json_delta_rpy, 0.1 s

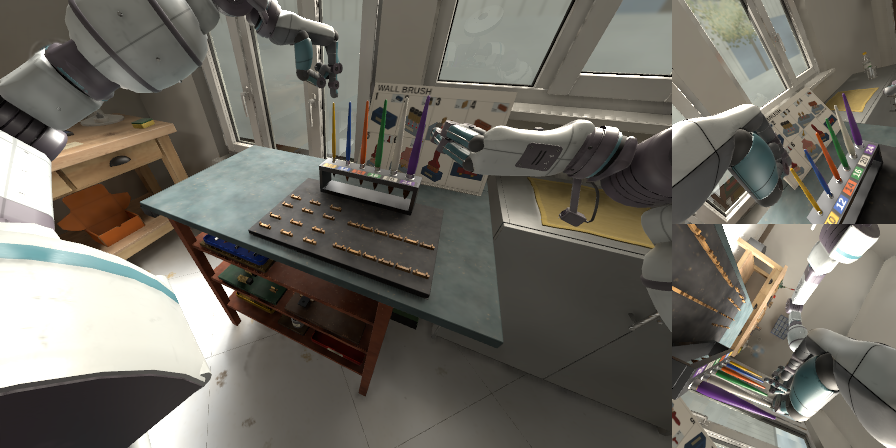R 679 217 253, 43 90 -1, -90 43 7, 14, tips 21 34 153, 23 83 155, 9 54 93. L 666 520 286, 30 -17 -94, -93 16 -32, 0, tips 30 -55 100, 26 -60 154, 8 -55 93. Camera 240 61 388, 53 55 -64, 72 -69 0

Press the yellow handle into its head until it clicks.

{"left": {"position": {"x": 0.4, "y": -0.4, "z": -4.5}}}
